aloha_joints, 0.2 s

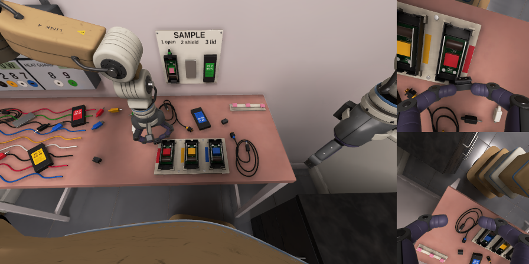R joints 134 35 -111 131 -71 30 55, 291 -233 207, 0 0 -100, -64 77 0, 42, tips 0 -30 131, 0 29 131. L joints 105 25 -114 110 -69 6 110, 361 199 65, 1 0 -100, -45 89 -1, 19, tips 0 19 130, 0 -17 130. Torso joints 602. Base. Head 9 54. Camera 89 11 525, 58 9 -81, 16 -99 0
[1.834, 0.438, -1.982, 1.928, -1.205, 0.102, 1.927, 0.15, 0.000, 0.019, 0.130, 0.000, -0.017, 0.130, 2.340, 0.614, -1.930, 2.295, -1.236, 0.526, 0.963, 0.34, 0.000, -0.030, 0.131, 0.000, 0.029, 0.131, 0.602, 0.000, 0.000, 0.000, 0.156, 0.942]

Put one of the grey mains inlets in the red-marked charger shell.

[1.816, 0.365, -1.951, 2.076, -1.211, 0.055, 1.941, 0.03, 0.000, 0.013, 0.127, 0.000, -0.009, 0.127, 2.339, 0.614, -1.931, 2.293, -1.237, 0.525, 0.961, 0.34, 0.000, -0.030, 0.131, 0.000, 0.029, 0.131, 0.602, 0.000, 0.000, 0.000, 0.156, 0.942]
